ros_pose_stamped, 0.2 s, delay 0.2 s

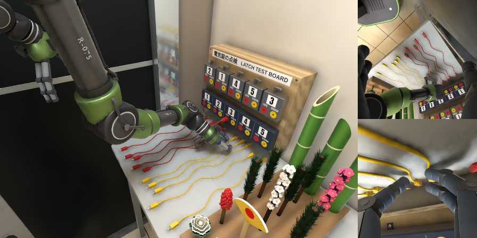R 362 -643 801, 28 -70 -65, 96 27 12, 22, tips 0 -20 146, 12 19 146, -12 19 147. L 310 -92 1113, 8 -21 -97, 96 -26 13, 126, tips 0 75 145, 12 -74 147, -12 -74 147. Base. Camera -282 -404 1370, 83 -4 -56, -5 -100 0
right_pose: {position: {x: 0.3621, y: -0.6433, z: 0.8014}, orientation: {x: 0.569, y: 0.709, z: -0.207, w: 0.362}}
right_gripper: {position: 0.0215}
right_thumb: {thumb_x: 0.0000, thumb_y: -0.0199, thumb_z: 0.1458}
right_index: {index_x: 0.0115, index_y: 0.0188, index_z: 0.1462}
right_middle: {middle_x: -0.0115, middle_y: 0.0187, middle_z: 0.1465}
left_pose: {position: {x: 0.3100, y: -0.0919, z: 1.1130}, orientation: {x: 0.794, y: 0.597, z: -0.033, w: 0.109}}
left_gripper: {position: 0.1261}
left_thumb: {thumb_x: 0.0000, thumb_y: 0.0752, thumb_z: 0.1454}
left_index: {index_x: 0.0115, index_y: -0.0741, index_z: 0.1465}
left_middle: {middle_x: -0.0115, middle_y: -0.0741, middle_z: 0.1465}
base: {forward: 0.0000, left: 0.0000, turn_left: 0.000}

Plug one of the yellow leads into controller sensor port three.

right_pose: {position: {x: 0.3419, y: -0.6103, z: 0.7991}, orientation: {x: 0.573, y: 0.706, z: -0.210, w: 0.360}}
right_gripper: {position: 0.0214}
right_thumb: {thumb_x: 0.0000, thumb_y: -0.0202, thumb_z: 0.1456}
right_index: {index_x: 0.0115, index_y: 0.0188, index_z: 0.1461}
right_middle: {middle_x: -0.0115, middle_y: 0.0186, middle_z: 0.1465}
left_pose: {position: {x: 0.3089, y: -0.0914, z: 1.1133}, orientation: {x: 0.794, y: 0.597, z: -0.033, w: 0.110}}
base: {forward: 0.0000, left: -0.0001, turn_left: 0.000}
